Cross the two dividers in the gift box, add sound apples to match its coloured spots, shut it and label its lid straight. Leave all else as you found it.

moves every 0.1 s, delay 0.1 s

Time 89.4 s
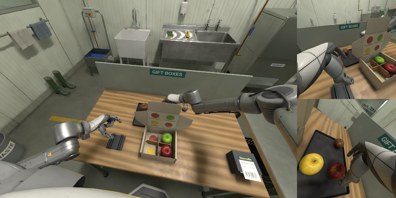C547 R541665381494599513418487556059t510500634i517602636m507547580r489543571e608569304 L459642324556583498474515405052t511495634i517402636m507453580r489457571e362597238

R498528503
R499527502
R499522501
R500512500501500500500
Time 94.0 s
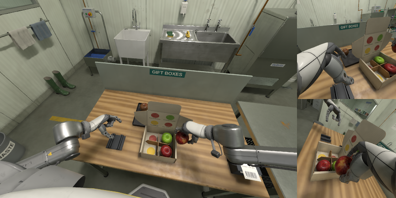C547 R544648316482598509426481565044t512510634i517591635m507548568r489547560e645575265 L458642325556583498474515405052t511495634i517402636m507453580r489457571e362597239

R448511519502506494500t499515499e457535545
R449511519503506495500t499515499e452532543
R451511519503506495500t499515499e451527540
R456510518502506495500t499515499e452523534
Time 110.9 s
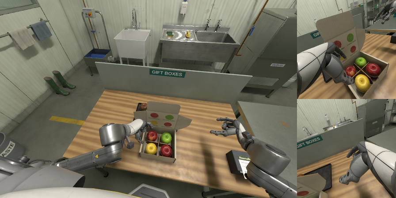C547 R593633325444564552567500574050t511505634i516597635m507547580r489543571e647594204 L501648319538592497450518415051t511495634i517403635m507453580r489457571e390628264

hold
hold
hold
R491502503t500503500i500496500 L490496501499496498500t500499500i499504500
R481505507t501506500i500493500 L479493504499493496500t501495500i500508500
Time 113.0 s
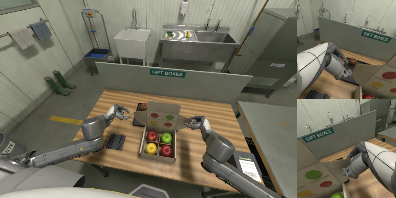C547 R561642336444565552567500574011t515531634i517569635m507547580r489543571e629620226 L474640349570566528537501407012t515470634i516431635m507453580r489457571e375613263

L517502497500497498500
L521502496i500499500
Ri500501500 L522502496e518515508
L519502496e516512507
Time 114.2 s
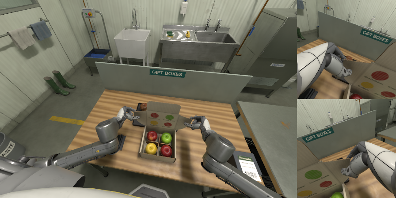C547 R561642336444565552567500574011t515532634i517570635m507547580r489543571e629620226 L485642348570564531540500409010t515468635i516430635m507453581r489457571e385623265

Rt501504500i500496500 Lt501495500i501505500
Rt500504500i500496500 Lt501495500i501505500
Rt501504500i501495500 Lt501495500i501505500
Rt501504500i501495500 Lt501495500i500505500
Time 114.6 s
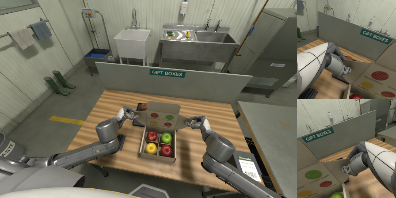C547 R561642336444564552567500574001t516538634i517564635m507547580r489543571e629620226 L485642348570564531540500409000t517461635i517438636m507453580r489457571e385623265

Rt501504500i501495500 Lt501495500i500505500
Rt501504500i500495500 Lt500496499i500504499
Rt500504499i500496499 Lt501488495i502512495m500500497r500500498
Rt501512495i502489495m500500498r500501498 Lt502480491i503519491r500500497
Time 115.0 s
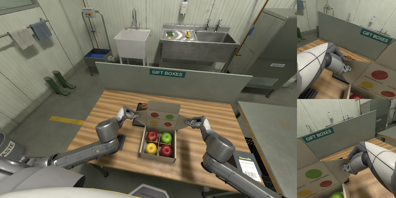C547 R561642336444565551567500574000t517541635i517561636m507547580r489543571e629620226 L485642348570564531540500408000t517459635i517440636m507453580r489457571e385623266

Rt502520492i503482492m500500496r500500497 L500499499t502478491i503519492m500500496r500500497
Rt502521491i503482491r500500497 Lt502479491m500500497r500500497
R500499498t502520492m500500497r500500497 L499499498501499500500t502479492m500500497r500500497
R499499493501503501500t502520492m500500497r500500497 L500499493501497499500t502479492m500500497r500500497
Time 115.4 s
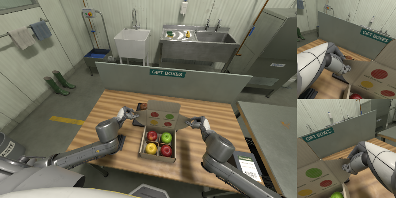C547 R560642336443565551567500574000t517543634i518558634m507547576r489543568e629620225 L485642348570564531540500408000t517458634i518443635m507453576r489457567e385623265

R497499487502506502500t501519492i503483493m500500497r500500497 L500499487501494498500t502479492i503517492m500500497r500499497
R494499483502508502500t501519492m500500497r500501497 L501499482502492498500t502479492m500500497r500499497
R492500482503508502500t501519492m500500497r500501497 L502500480502492497500t502479492m500500497r500499497e515516476
R490501482503509502500t501518493i503481492m500500497r500501497 L504500479502491497500t502480492i504518492m500500497e517516476
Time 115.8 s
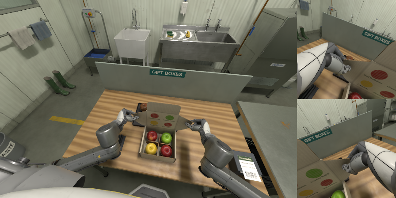C547 R559642331447562557573500568000t518544633i518559635m507547573r489544564e623626219 L485642343569562538548501412000t517456634i518442635m507453572r489456563e390628256

R487501483503509503500t501518493m500500497r500501497 L507501480502491497500t501482492i504520491m500500497r500499498
R485501485503508503500t501517493m500500497 L510501481502492497500t501484493i500521490m500499498
R483502486503508502500t501516493i504480491m500501497r500501499e473517489 L512502481502492497500t500488495m500499498r500498499
R482502487503508502500t501516493r500502499 L513503481502492497500t501487495i502521491m500499499
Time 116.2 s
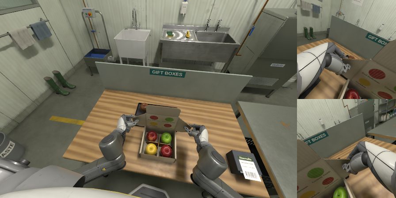C547 R555642325452558566581500559000t518545633i518559635m507548569r489545561e613633212 L487642336566558548558501419000t518453633i519440636m507452569r489454561e398635246

R481502488503508502500t501516493 L514503483502492497500t501486494
R481502489503508502500t501517493 L514504483502492497500t501485494
R480503490503508502500t501517493 L514505484502492497500t502484493i504521491e526510482
R480504491503507502500t501518493 L515506485502493497500t502483493i504520491
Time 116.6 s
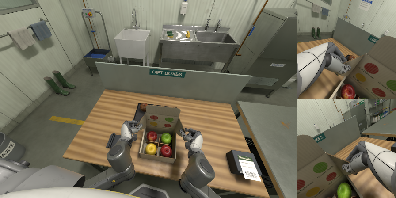C547 R549644321460555574588499548000t518544633i518558634m507549568r489547560e600640208 L492643330561554558568501427000t518455633i518441635m507452568r489453560e409640236

R481505492503506502500t501518492 L515507486502494498500t502483493
R483508491503505502500t501518492e480507493 L512509486501495498500t502483493
R484510490502504501500t501518493e485504493 L511512485501497498500t501483494
R487512489501502501500t501517493i504480492e491502491 L509514485500499499500t501484494
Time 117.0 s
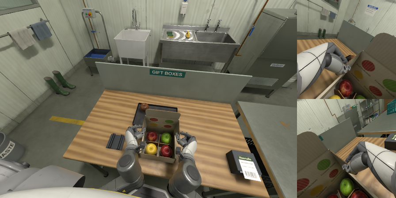C547 R543646318467551580592499539000t518544633i518560635m507549568r489547560e590643205 L496646326556550566576501434000t518455633i517439635m507452568r489453560e417642230

R490514489t501518493 L506516485499500499500t501484494
R493516489t500518493 L504518487t501485494
R495517491t500517494 L503519488t501485494
R495518492t501518493 L501519490498504499500t500485494
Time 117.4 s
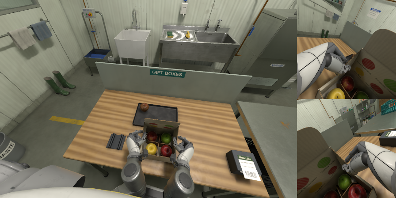C547 R541651313470549581594499535000t517543633i520561636m507549568r489547560e589642200 L496651321554549568578502437000t518455633i517437636m507452568r489453560e417641225

R496518493498496501500t501518493 L500520491t500486495i504525490e487496500
R496519494t501518493 L500520492498504500500t500485495
R497517495498495501500t501518493 L500518494497504500500t500485494
R500512497498495501500t501518493 L499512497497505500500t501484494
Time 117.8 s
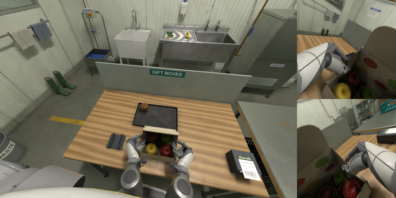C547 R541657309469550581593499536000t517543633i520562636m507549568r489547560e591641196 L495657317555549568577502436000t517456634i522437636m507452568r489453560e414639224

R503507499497494501500t501518493i501477490e517494502 L498507500497506501500t501483493
R502504501t501517493 L498504501t502482493
Rt502519493 L499503501497504500500t502480493
Rt503521493 L499503501t503479493
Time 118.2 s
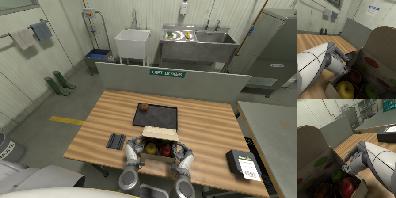C547 R542659308466551579592499539000t517541634i524561636m507549568r489547560e593640196 L495659316556550566575502434000t517459634i522438636m507452568r489453560e411639224

hold
R499501501500496500500t503516495i496480491
Rt501506498i498494498
Rt500500499i501500500
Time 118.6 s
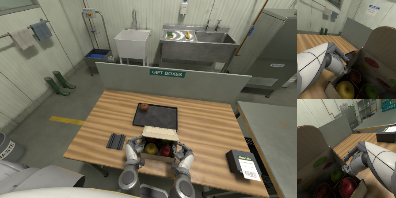C547 R542659308467552579592500538000t517540634i524560636m507549568r489547560e593640196 L495659316556550565575502434000t517460634i522439636m507452568r489453560e411639224

R500502500i501501500
Rt500500499i501501500
Rt500501500i501501500 Lt505478492
Rt499498500i498504500m500499504r500498503 Lt506478492i500524489
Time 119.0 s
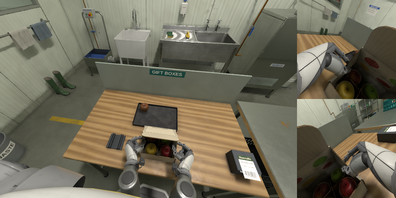C547 R542660308465552578591500541002t516537634i525562636m507549568r489547560e594640196 L494659316556550565575502434000t517460634i522439636m507452568r489453560e411639224

Rt499493500i496509500m500499506r500498505 Lt506478492
Rt498489500i493513499m500500506r500497507 Lt506479493
Rt498489500i494508500m500500507r500498507 Lt505481493i504522491
R499500498t499495500m499500506r500499505 Lt505481494
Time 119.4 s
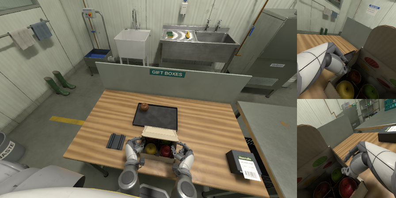C547 R542660308464552578591500542016t515528634i520573635m507548574r489544566e595640196 L494659316557551565575501434000t517457634i517439635m507452568r489453560e411638224

R498500490t500501500i498499500m499499505r500500503 Lt505482494
R497499481m500500502r500500502 Lt505482494i503523490
R497496475501499498500m500500501 Lt505483494
R499494474502498496500m500500501e508492483 Lt505483493
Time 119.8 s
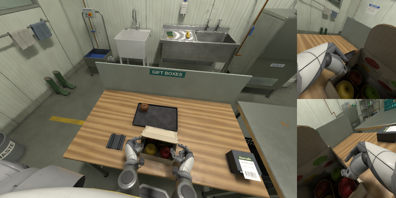C547 R541660303464552578591500542017t515527634i517574636m507547579r489543571e595638190 L494659316557551564574501433000t517456634i517439635m507452568r489453560e411638224

R503489478503496492500e515490487 Lt505483494
R507482484504495488500e519489492 Lt505483494
R510478487505494485500i499500500 Lt505484494
R511475489506493484500 Lt505483494
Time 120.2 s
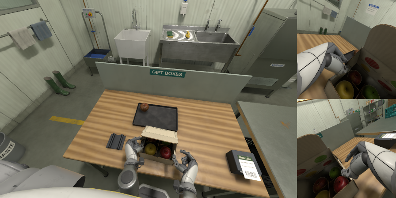C547 R543654295467553578587486547016t515528634i517574636m507547580r489543571e602633186 L494659316557551564574501433000t517456634i517439635m507452568r489453560e411638224

R510475490506492483500 Lt504483494
R507475491506492483500 Lt504483494
R501474494506493483500e518491504 Lt504484494
R495474496506493483500
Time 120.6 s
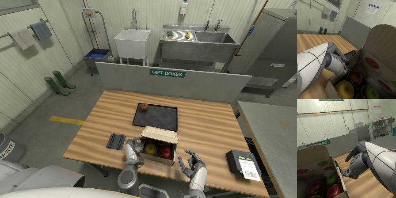C547 R547644290471554579575462554017t515527634i516574636m507547580r489543571e611628185 L494659316557551564574501433000t518456634i517439635m507452568r489453560e410638225

R490475498506492482500
R486476500506492483500
R484476501506492483500
R483476501507492483500
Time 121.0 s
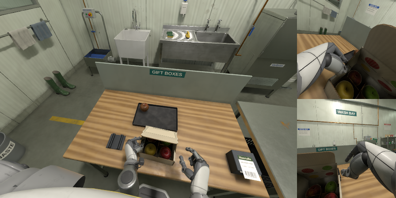C547 R543633290477554581557440557017t515527634i516574636m507547580r489543571e612629189 L494659316557551564574501433000t518456634i517439635m507452568r489453560e410638225

R482477501507492483500
R480478502506492483500e499506517
R477480505506492483500
R474484508506492483500
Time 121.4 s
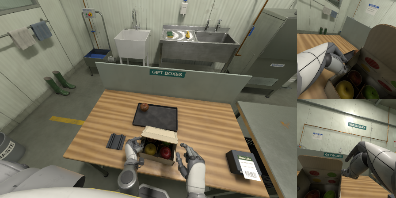C547 R535624291481552583533424556017t515527634i516574636m507547580r489543571e611631195 L494659316557551564574501433000t518456634i517439635m507452568r489453560e410638225

R471488510506493484500
R470492512505493486500
R475495510504494489500
R482497507503496492500e493506518
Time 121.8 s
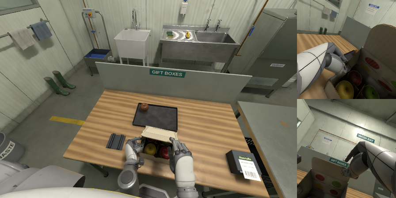C547 R524619295484550585510415551017t515527634i516574636m507547580r489543571e605637203 L494659316557551564574501433000t517456634i517439635m507452568r489453560e411638224

R491498503e497503511
R497499501
R500500499500499500500
hold
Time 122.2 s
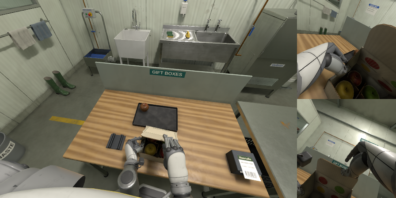C547 R520619297485549586504413550017t515527634i516574636m507547580r489543571e604638206 L494659316557551564574501433000t517456634i517439635m507452568r489453560e410638224

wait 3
R500500500
hold
R500500500
R500500500 Li505523489
hold
hold
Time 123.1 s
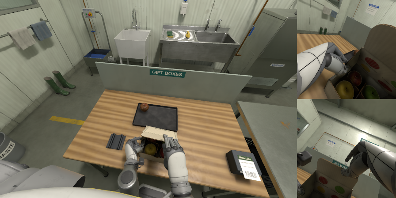C547 R520619297485549586503413550017t515527634i516574636m507547580r489543571e605637206 L494659316557551564574501433000t517456634i517440635m507452568r489453560e410638224

R497502499500503500500
R495504499500506500500
R494507501500507500500
R496509505500505500500
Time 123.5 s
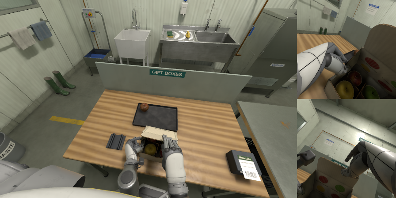C547 R519621297490549587507413549017t515527634i516574636m507547580r489543571e599640205 L494659316557551564574501433000t517456634i517440635m507452568r489453560e411638224

R499511508500503500500
R502511508 Lt502484494
R502507505
hold
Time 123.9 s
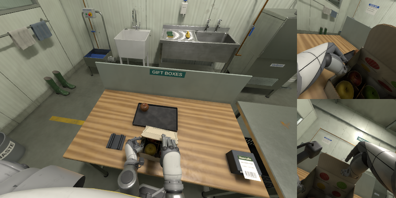C547 R519625300493549587508413549017t515527634i516574636m507547580r489543571e598640206 L494660316557551564574501433000t517456634i517440635m507452568r489453560e411638224

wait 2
Lt502484494
Rt500501500i500498500 Lt502484494i505523490
Rt501504500i500494500 Lt502484494
Lt502484495
Rt500504500i500494500 Lt502484495
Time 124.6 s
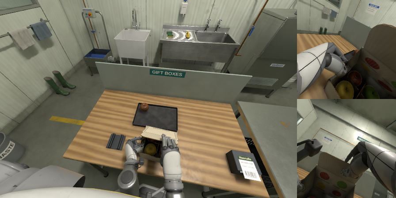C547 R519625300493549587508413549013t515530634i516571636m507547580r489543571e598640206 L494660316557551564574501433000t517456634i517440635m507452568r489453560e411638224

Rt501503500i501494500 Lt502484494
Rt501503500i501494500 Lt502484494
Rt501504500i501494500 Lt502484494
Ri500494500 Lt501484494
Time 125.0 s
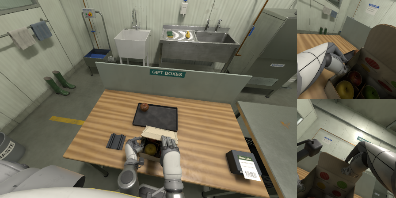C547 R519625300493549587508413549005t516534634i517564636m507547580r489543571e598640206 L494660316557551564574501433000t517456634i517440635m507452568r489453560e411638224

Rt500504500i500494500 Lt501484494
Rt501504500i501494499 Lt501484494
Ri501495499 Lt501484494
Rt500504500i500498499 Lt501484494
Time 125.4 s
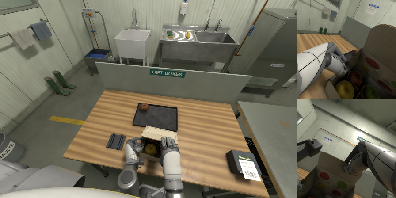C547 R520625300493549587508413549000t517539634i518557636m507547580r489543571e598640206 L494660316557551564574501433000t517457634i517440635m507452568r489453560e411638224

R499500499t501504500 Lt501484494i505524489
R499502497503500499500t500507498i501492497m500500499r500500499 Lt501484494
R498505494506500499500t501514494i503483493m500500497r500500497 Lt501485494
R498509491508500498500t502520491i505476489m500500496 Lt501484494
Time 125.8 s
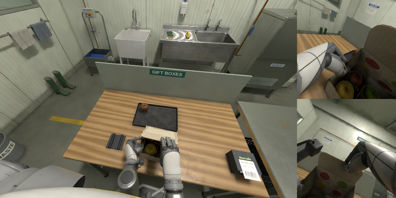C547 R519625300493548588508413548000t517541634i518557636m507547580r489543571e598640206 L494660316557551564574501433000t517457634i517440635m507452568r489453560e411638224

R497512490510500498500t501519492r500500497 Lt501484494
R497515491512500498500t501519493i504478490m500500497r500500497 Lt501484494
R498517491513500498500t501518493m500500497r500500497 Lt501484494
R498520493513499498500t501518493m500500497r500500497 Lt501484494
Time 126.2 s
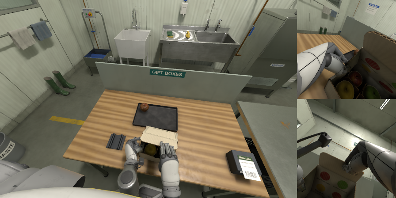C547 R518630296494532595505406532000t517543633i518556635m507547575r489543566e601639209 L494660316558551564574501433000t517457634i518441635m507452568r489453560e410638225

R499521495513499498500t501517493i504477489m500500497r500501497 Lt501483494
R499521497513500498500t501518493i504478490m500500497r500501497 Lt501483494
R499520500512500498500t501518493m500500497r500501497 Lt501483494
R500518502510500498500t501518493m500500497r500501498 Lt501483494
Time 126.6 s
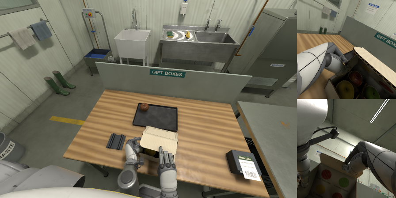C547 R518637294494513599502401513000t517542634i518555635m507547571r489544563e601640215 L494660316558551564574501433000t517457634i518441635m507452568r489453560e410638225

R501514503508501498500t501519492m500501497 Lt500484494
R501508502504501499500t501520492r500502499 Lt500484494
Rt501520491m500501499 Lt500484494
Rt502521491 Lt500483494
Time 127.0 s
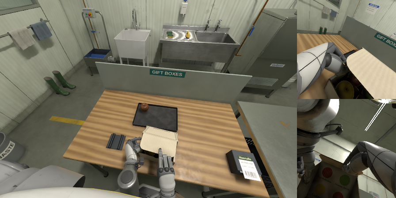C547 R518641294495503600501400503000t517541634i518554635m507548568r489546561e599640217 L495660316558551564574501433000t517457634i518441635m507452568r489453560e410638225

Rt502521491 Lt500483494
Rt502521492 Lt500488496i503518493
Rt502521492 Lt500496499i501506498
Rt502521492 L500500498t500501500i500499500
Rt502521492i504481491
Rt502522491 Lt500501500
